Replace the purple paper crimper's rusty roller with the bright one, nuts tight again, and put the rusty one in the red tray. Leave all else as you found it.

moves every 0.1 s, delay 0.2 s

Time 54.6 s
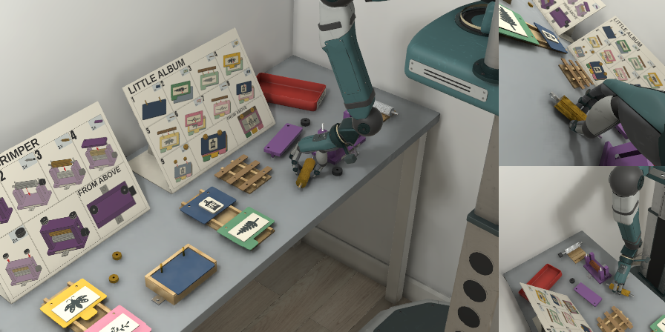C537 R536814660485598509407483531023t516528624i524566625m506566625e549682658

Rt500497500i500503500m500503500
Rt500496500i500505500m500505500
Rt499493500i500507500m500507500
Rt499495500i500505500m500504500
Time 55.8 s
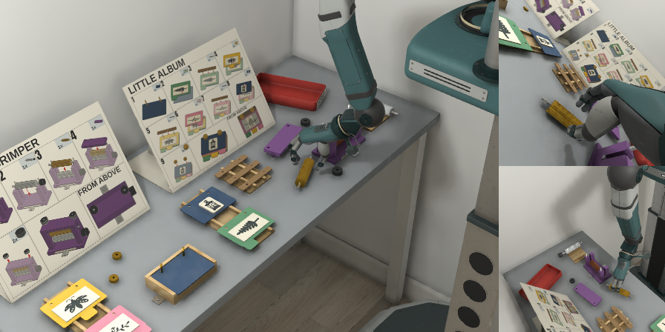C537 R537801663481597511409478535040t515519624i524574626m506574625e548674661

R524466535506513511500
R528472538506514510500
R532488540505515507500
R535505540503516504500
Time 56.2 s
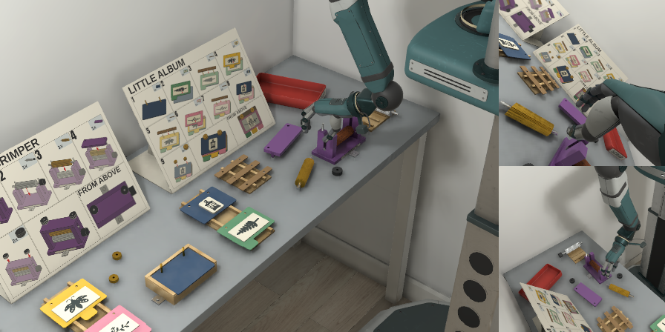C537 R546789676471593522419464547040t515519624i524574626m506574625e555669674

R534520536501515501500
R531529530500513499500
R522535520500509499500
R513537511500505499500
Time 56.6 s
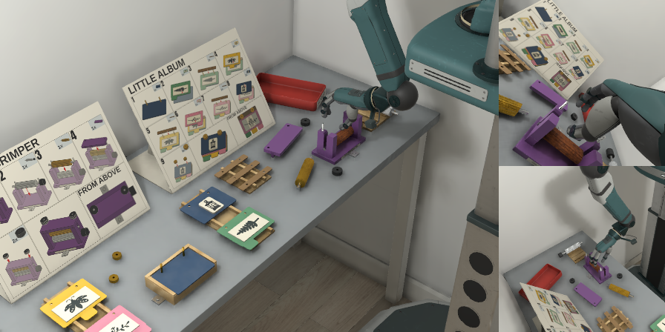C537 R559795691473592530432460562040t515519624i524574626m506574625e567679688

R506531505
R503522502500501500500
R502511500
R501504500
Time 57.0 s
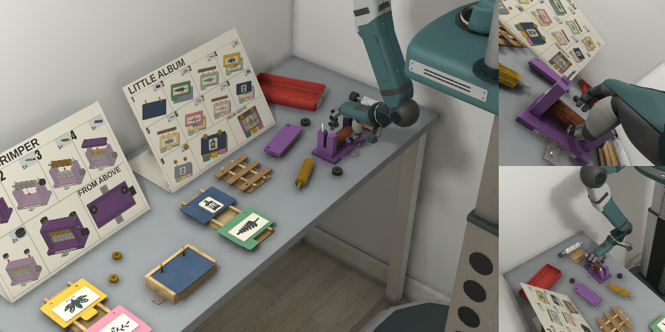C537 R562809694475592531435461565040t515519624i524574626m506574625e572690689

R500500500
hold
Rt500505500i500494500m500495500
hold
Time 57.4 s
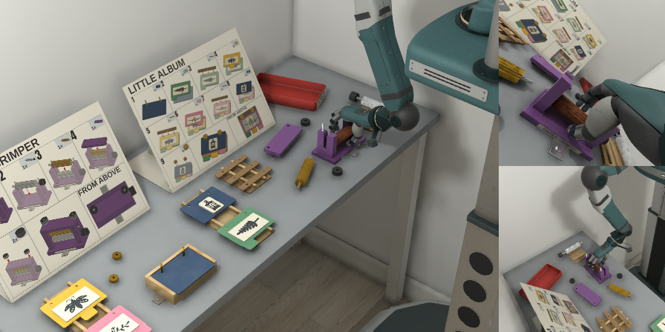C537 R562809694475592531435461565040t515520624i524574626m506574625e572691688

Rt500505500i500494500m500495500
Rt500504500i500494500m500495500
Rt500504500i500494500m500495500
Rt500504500i500499500m500500499
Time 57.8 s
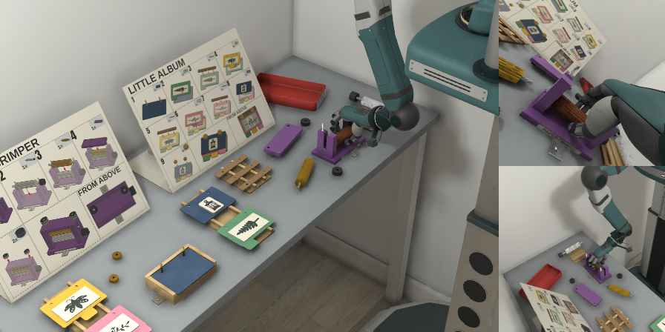C537 R562809694475592531435461565027t516525624i524567626m506568626e572691689

Rt500503499i499496499m500498499
Rt501513496i498491497m500492497
Rt502522493i498485496m499487496
Rt502525491i498484495m499486495
hold
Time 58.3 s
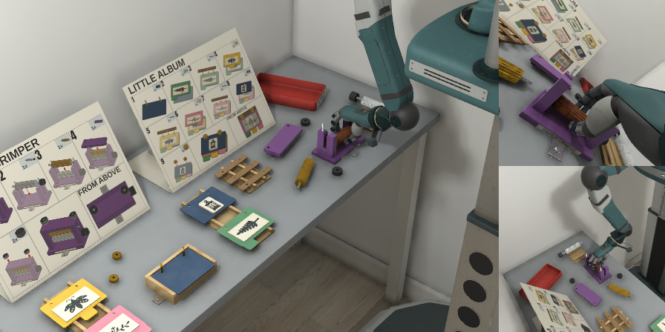C537 R562809694475592531435461565023t515528624i524566626m507567625e572691689

hold
R501492500
R501482500
R501468500
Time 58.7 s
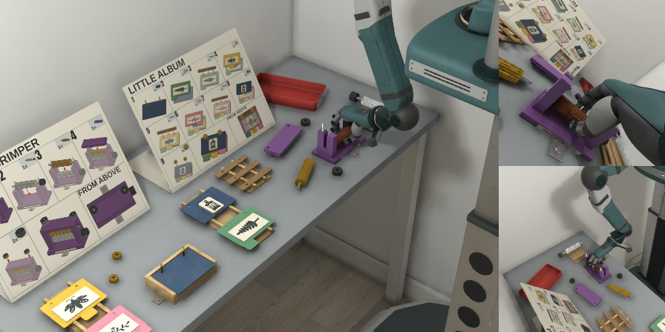C537 R562808694475592531435461565023t515528624i524565626m506566625e572690689

R500458500
R498454503498501500500
R494455509496503501500
R488463519491506501500
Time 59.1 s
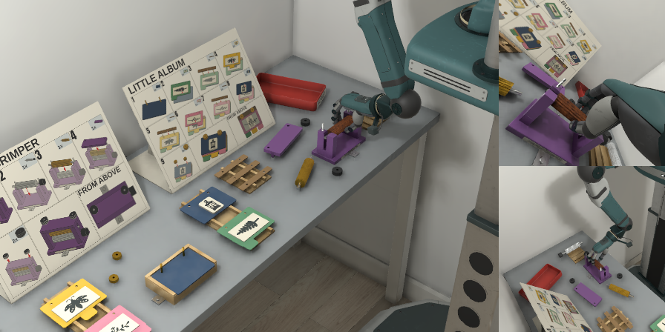C537 R562795694476592530435461565023t515528624i524565626m506566625e570675691

R482474528486509501500
R480483533484510501500
R480488535485511501500
R480491536485512501500
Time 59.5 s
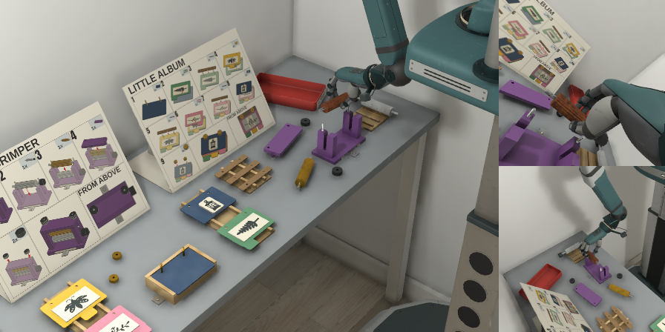C537 R557782702477596518443472577023t515527624i524564626m506566625e572653693

R480493538485512501500
R479495541486513502500
R479498544488514503500
R479504547489514504500
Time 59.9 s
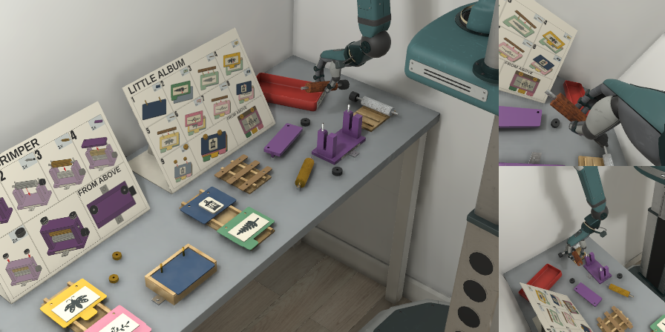C537 R547779719476597499460491591023t515527624i524564626m506566625e575643693

R479509549491514505500
R480513549494514507500
R482515549496513507500
R484517546497511507500
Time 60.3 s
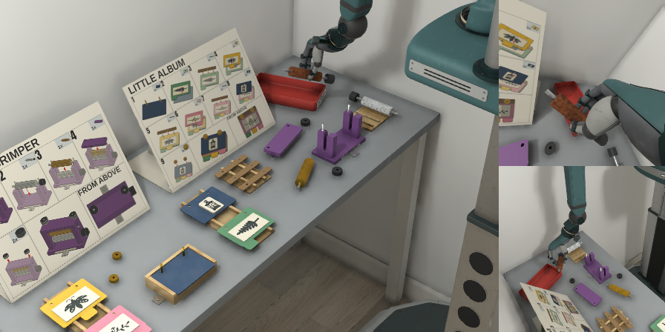C537 R538782736469595491478502597023t515528624i524565626m506566625e577649696

R486518541498510507500
R492518527499507505500
R498516513
R501510504
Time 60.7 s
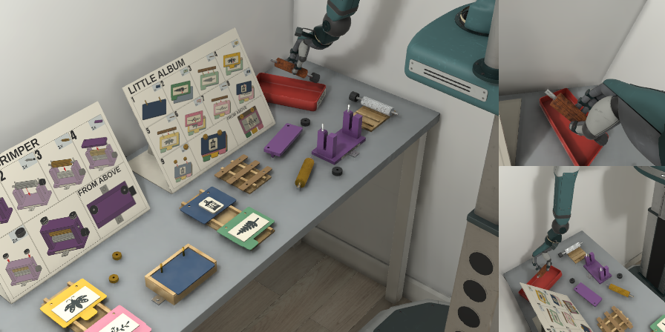C537 R530790754459591492493506600023t515528624i524564626m506566625e578663699

hold
hold
hold
R498499503
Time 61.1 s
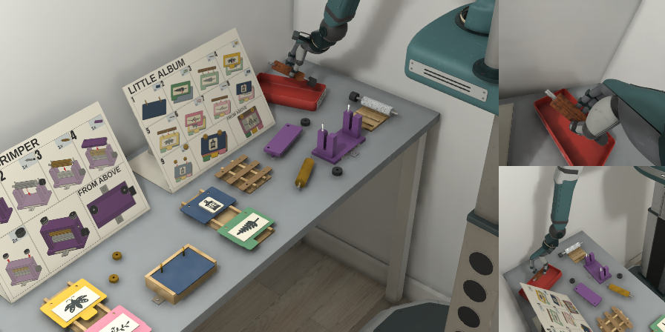C537 R530793756458590493494506600023t515528624i524564626m506566625e579667699

R495500506
R496506505
R498512502
R500515500
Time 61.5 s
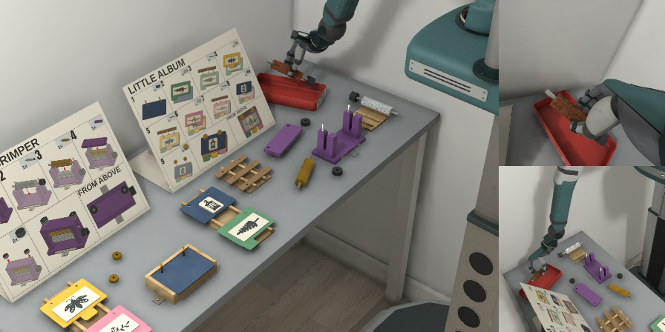C537 R528794758458590493494506600023t515528624i524564626m506566625e579669699

R501515500
R501515500
R501515500
R501516499
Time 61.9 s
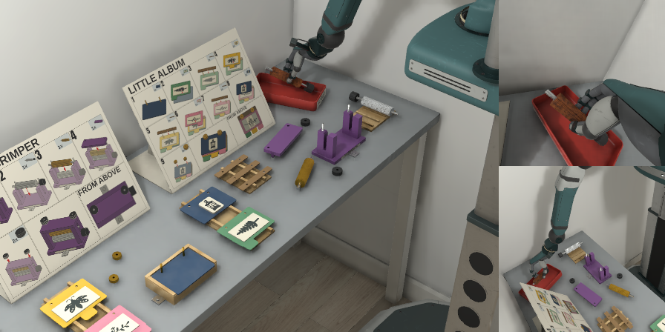C537 R528801758458590493494505600023t515528624i524564626m506566625e579676699

R501515500t503526491
R500515500
R500516500
R500515500
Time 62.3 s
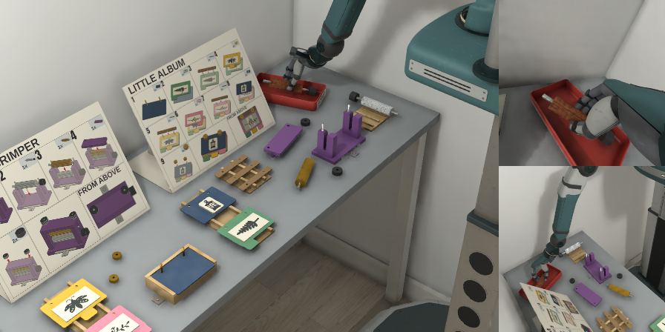C537 R528809758458591492494506600022t515528624i524564625m506565625e580684698

R500512500
R501510498t502520493i498491498m500488496
Rt501514496i499494499m500490497
Rt500509498i499495499m500493498
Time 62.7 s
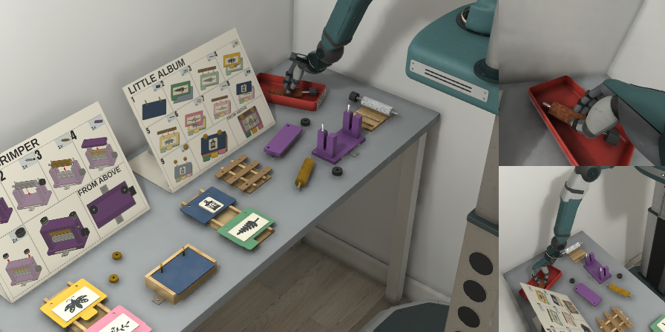C537 R528811758457590493494504600014t517533623i523559625m507565625e581688696

Rt499505499i500498499m500496499
Rt499502500i500499500m500498500
Rt500501500i500499500m500499500
Rt500499500i500501500m500501500
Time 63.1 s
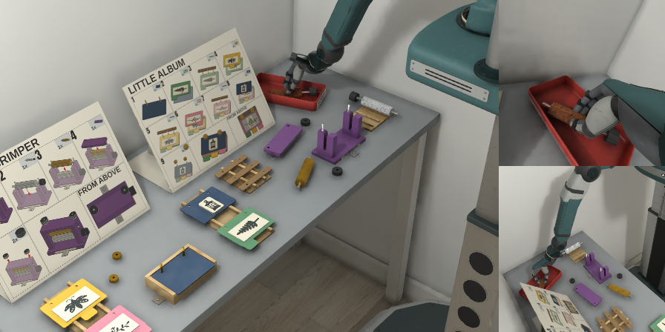C537 R528811758457590493494504600016t517531623i524559625m507565625e581688697

R500510497t500498500i500503500m500503500
Rt499497499i500505500m500505499
R501507498t499495500i499509500m500506500
R502503499t498495501i499507500
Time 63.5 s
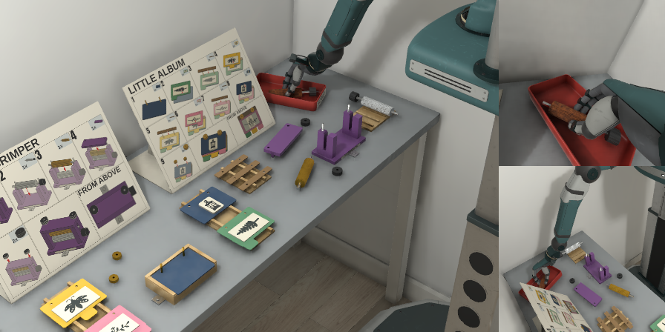C537 R528813758458590493494505600027t517526623i525566625m507569625e581690696

Rt498495501i499507500m499501501
R501499500t499499501i500501500
R500492500
R500484500t500501500m500501500
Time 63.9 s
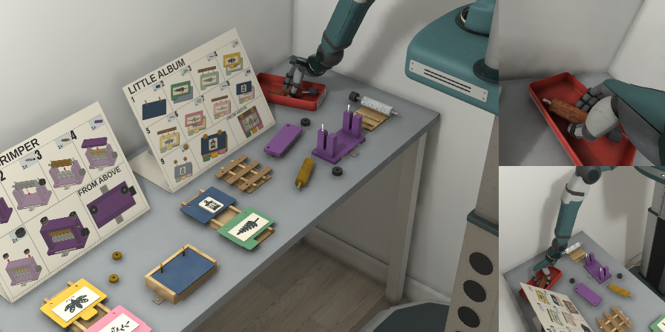C537 R528813758458590493494505600036t515521624i523573625m506571625e581690696

R500475501500499499500
R502471501500497496500
R507475502498489487500
R512483503497481479500
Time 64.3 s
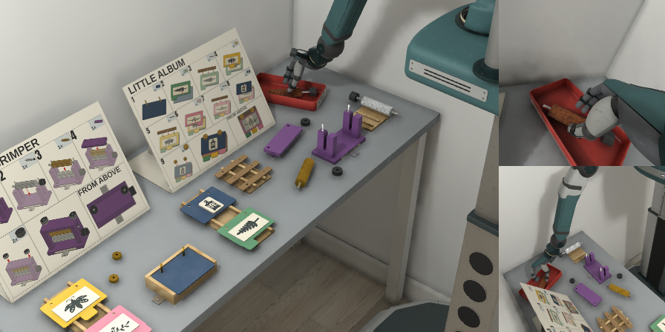C537 R529804758460591492492505600034t515523624i524571625m506572625e580679698

R515489504496476476500
R516493505494474476500
R516496504493472478500
R516497503492471480500
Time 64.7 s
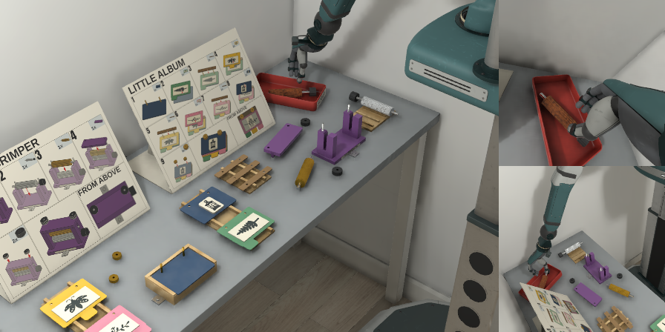C537 R537799759500598478461520590034t515522624i524571625m506572625e581672700

R516497502492470482500
R517496502491470484500
R518497501491469486500
R519497500492467488500
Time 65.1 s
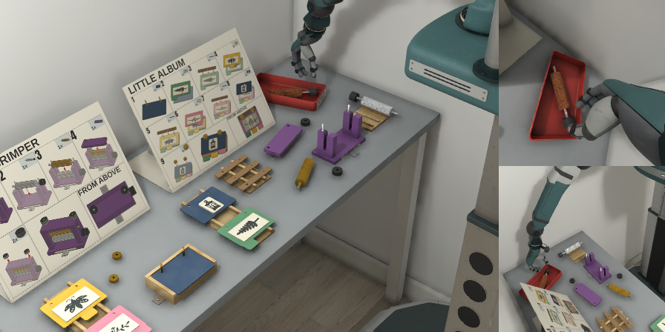C537 R546797760536590475435543562034t515522624i524571625m506572625e583678701

R519497499493466490500
R520497498494466492500
R521497497495466494500
R521496497496465496500
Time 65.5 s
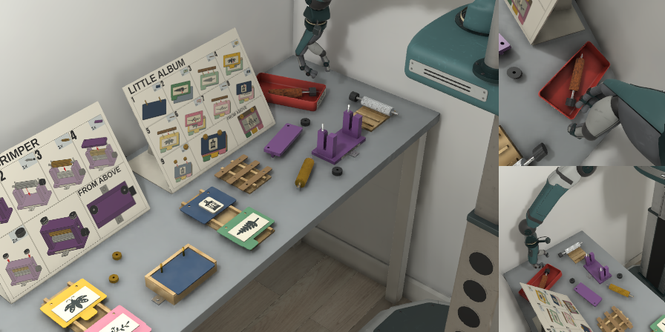C537 R555796760556582490421557521034t515522624i524571625m506572625e585685700

R522495496497465497500
R522495495498465498500
R523496495499465499500
R523496495499465499500
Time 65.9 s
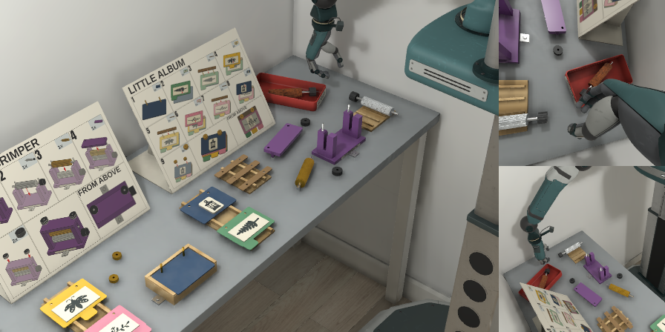C537 R564794759557580518423560478034t515522624i524571625m506572625e586676703

R523496495499465499500
R522498495500467500500
R516505496500476500500
R510510497500486500500
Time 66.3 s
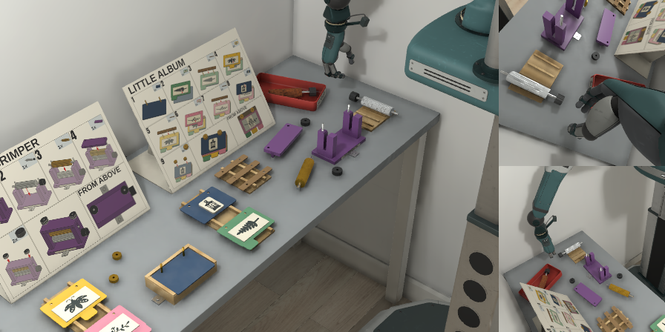C537 R572793758545580540440560447034t515522624i524571625m506572625e589665705

R504509499500494500500
hold
hold
hold
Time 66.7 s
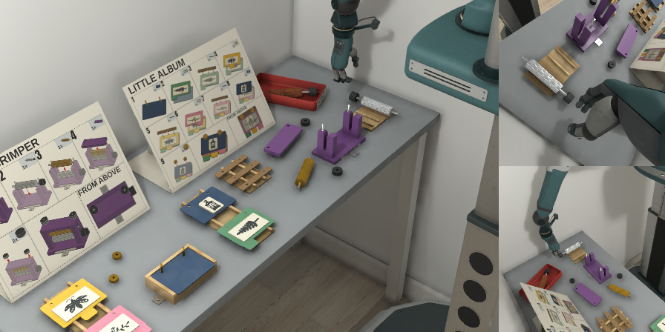C537 R574796758539580546448560440034t515522624i524571625m506572625e590666706

R499506500
R499512500
R499518500
R499520501
R499519500
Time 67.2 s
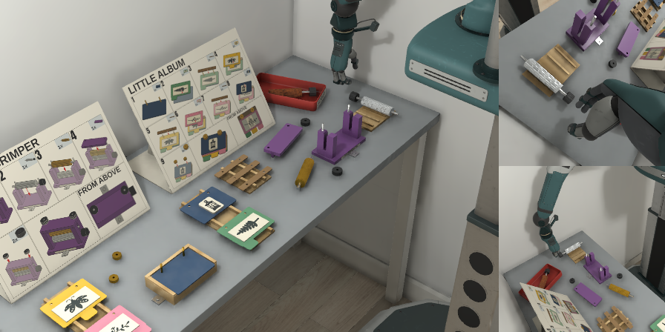C537 R574800758539580546448560440034t515522624i524571625m506572625e589671705

R500514500500500500500
R504507497
R509502493
R511500491
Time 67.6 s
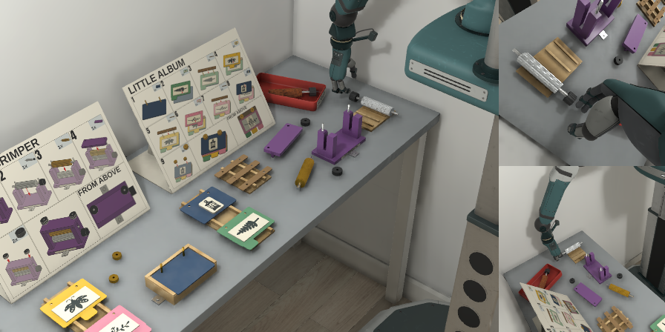C537 R574806758539580546448560440034t515522624i524571625m506572625e590677705

R512500491
R512500490
R512499490
R512499490
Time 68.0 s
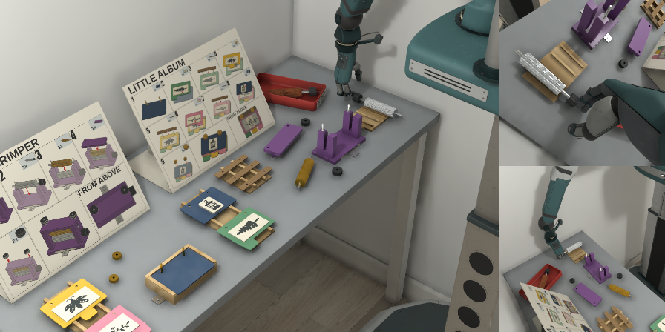C537 R579806754539580546448560440034t515522624i524571625m506572625e591673706

R512500490
R512500489
R512500489i501500501
R510499490
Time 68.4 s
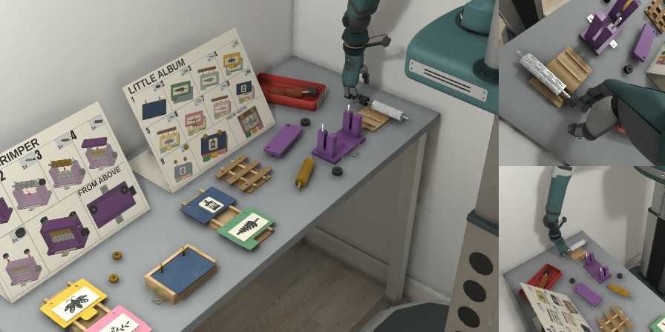C537 R584806750539580546448560440034t515522624i524571625m506572625e593669707

R509499491
hold
R502499498i500501500
R500492500
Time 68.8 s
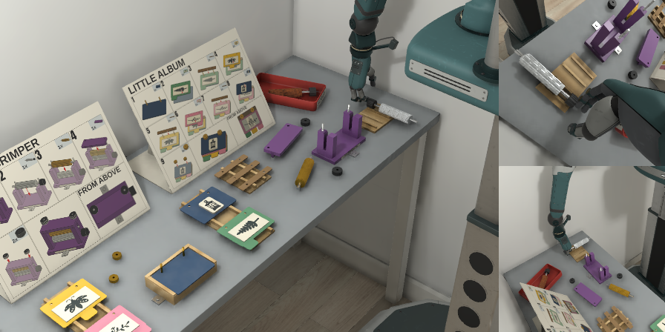C537 R588806746539580546448560440034t515523624i524571626m506572625e594667708

R500484500i500501499
R504478496
R510479488
R518489477
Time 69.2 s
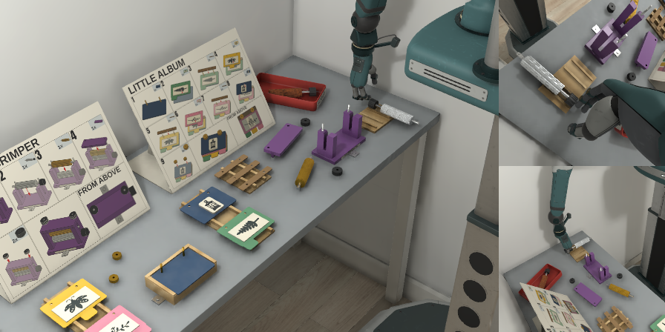C537 R588801746539580546448560440034t515523624i524572625m506572625e594660707

R524500469i500499500
R526506465499499500500
R525507465
R519506472
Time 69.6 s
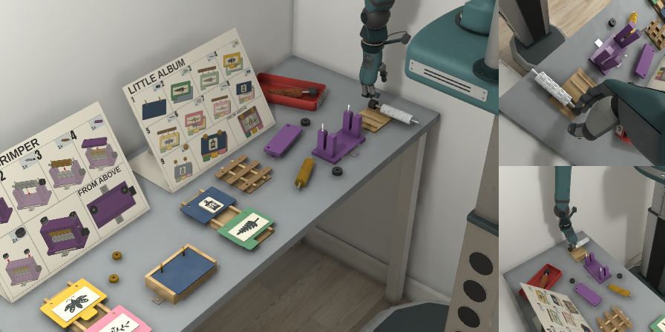C537 R597798734539580546448560439034t515523624i524571625m506572625e597654708

R512503480500500500500
R506501490
hold
hold
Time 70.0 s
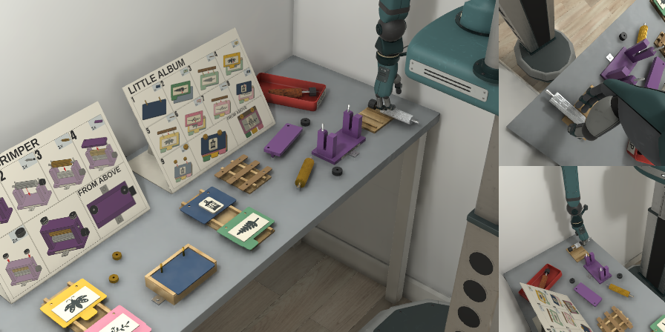C537 R603800725539580546448560439034t515523624i524571625m506572625e599653709

hold
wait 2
R500501500
hold
hold
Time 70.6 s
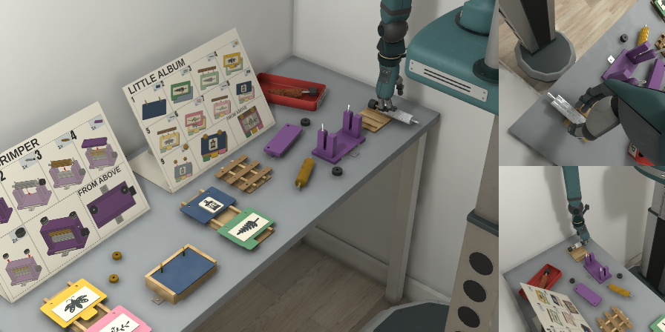C537 R603800725539580546448560439034t515523624i524571625m506572625e599654709

hold
R501507500504500502500
R501514500508501503500
R501518499507501503500
R500518500
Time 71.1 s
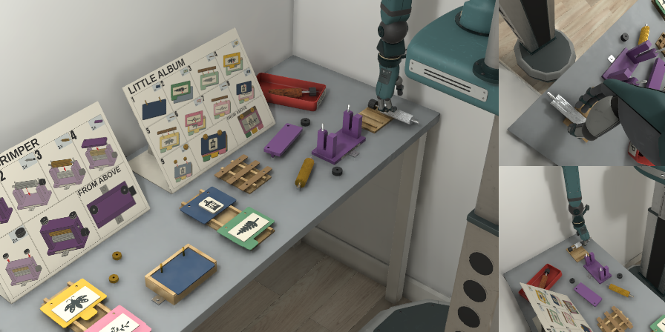C537 R603803725538578550447562443034t515523624i524571625m506572625e599656709

R501517501
R501515501501500500500
R502512502501501500500
R503510503
